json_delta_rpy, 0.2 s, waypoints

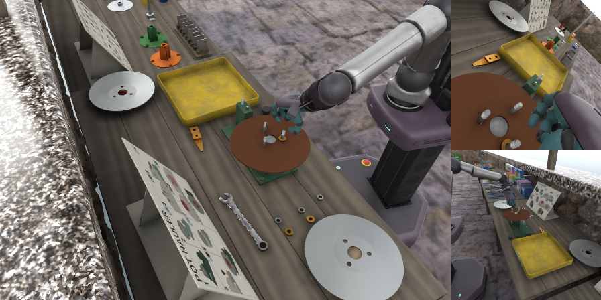R 569 140 940, 1 -1 -100, 42 -91 2, 20, tips 17 22 106, 17 72 107, 6 44 74, -10 40 66, -21 39 60. Base. Camera 916 858 1674, -16 -66 -73, -98 22 1

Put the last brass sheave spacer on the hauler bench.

{"arm": {"position": {"x": 0.7, "y": -1.0, "z": -8.2}, "rotation": {"roll": -0.1, "pitch": 0.0, "yaw": -1.8}, "thumb": {"thumb_x": 0.0, "thumb_y": -0.1, "thumb_z": -0.1}, "index": {"index_x": 0.0, "index_y": 0.1, "index_z": 0.1}, "middle": {"middle_x": 0.0, "middle_y": 0.0, "middle_z": -0.3}, "ring": {"ring_x": -0.1, "ring_y": -0.3, "ring_z": -0.7}, "little": {"little_x": -0.2, "little_y": -0.5, "little_z": -0.6}}, "base": {"forward": 0.0, "left": -0.1, "turn_left": 0.0}}
